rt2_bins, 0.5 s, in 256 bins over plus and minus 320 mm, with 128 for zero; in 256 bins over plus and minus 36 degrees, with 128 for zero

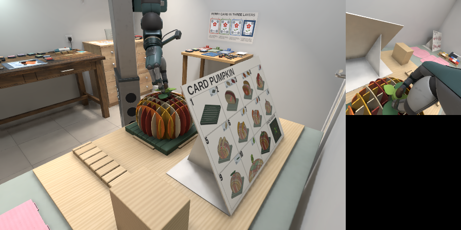R -46 -594 1019, 25 -23 -94, -59 -81 4, 11, tips 15 28 125, 16 66 126, 6 43 70. Base. Camera -234 -1184 1246, 31 82 -47, 94 -34 1

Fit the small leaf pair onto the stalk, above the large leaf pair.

0 128 128 128 128 128 128 194 128 124 128 128 131 128 128 128 129 128 128 128
